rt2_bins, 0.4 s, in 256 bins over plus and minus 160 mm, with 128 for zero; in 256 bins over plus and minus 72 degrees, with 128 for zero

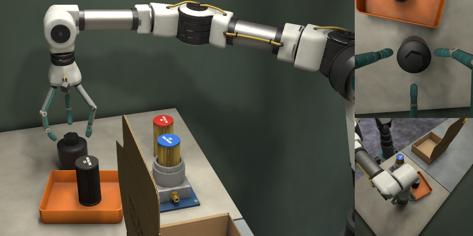R 748 -312 944, 0 0 -100, 88 -47 0, 88, tips 0 -51 199, 43 25 200, -43 25 199. Base. Camera 673 1050 1739, -14 -86 -49, -99 16 0

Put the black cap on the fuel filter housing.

0 128 128 93 128 128 128 119 128 121 129 137 132 129 120 132 129 128 128 128
